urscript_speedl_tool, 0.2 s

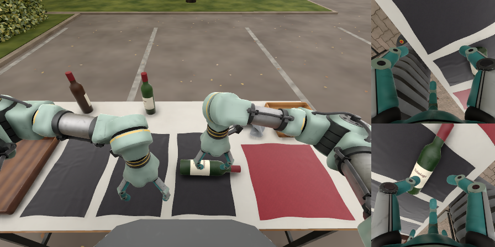R 89 517 332, 0 100 1, -1 1 -100, 63, tips 0 -38 147, 35 20 147, -35 20 147. L -114 505 235, 0 100 0, 0 0 100, 112, tips 0 66 147, 55 -31 147, -55 -32 147. Base. Head 0 45. Camera 1471, 0 71 70, 100 0 0

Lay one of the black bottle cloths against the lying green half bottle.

speedl(in_tool([0.033, 0.051, 0.012, 0.00, 0.00, 0.00]), a=5) # right
rq_move(174) # right
set_thumb([0.000, 0.018, -0.002]) # right
set_index([-0.024, -0.012, -0.005]) # right
set_middle([0.024, -0.014, -0.005]) # right
speedl(in_tool([-0.032, -0.003, 0.022, 0.00, 0.00, 0.00]), a=5) # left
rq_move(81) # left
set_thumb([0.000, -0.024, 0.001]) # left
set_index([-0.026, 0.012, 0.000]) # left
set_middle([0.024, 0.017, 0.000]) # left
set_base([0.000, 0.000, 0.00])
set_head([0.00, 0.00])
